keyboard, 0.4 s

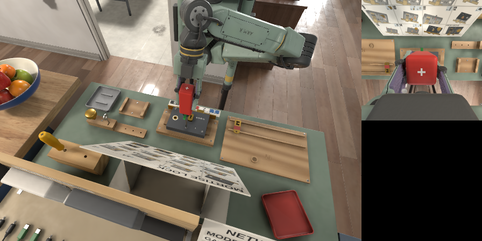R 10 468 379, -8 95 -30, -96 0 27, 41. Base. Camera 687, -2 84 54, 100 2 0

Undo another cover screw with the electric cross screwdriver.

> d3 r17 s1 x12
